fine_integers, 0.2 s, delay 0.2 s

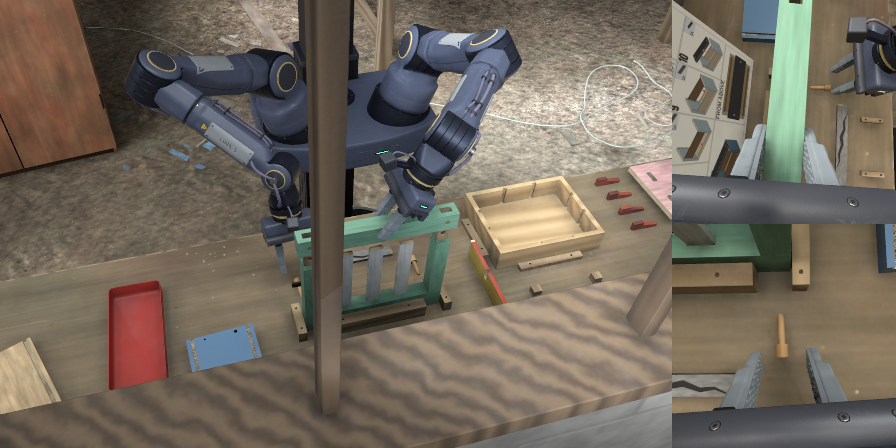R 477 -245 60, 33 2 -95, 6 -100 0, 42. L 601 -98 267, -1 -50 -86, -100 1 1, 32. Base. Camera 1387 -418 1143, -67 20 -72, 27 96 1
47740,-24469,5972,-30898,-863,-5170,4169,60055,-9819,26651,19155,-19281,5097,3178,0,0,0

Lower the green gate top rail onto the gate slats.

47742,-24468,5973,-30891,-861,-5170,4169,60058,-9798,25564,19149,-19275,5102,0,7,-6,0
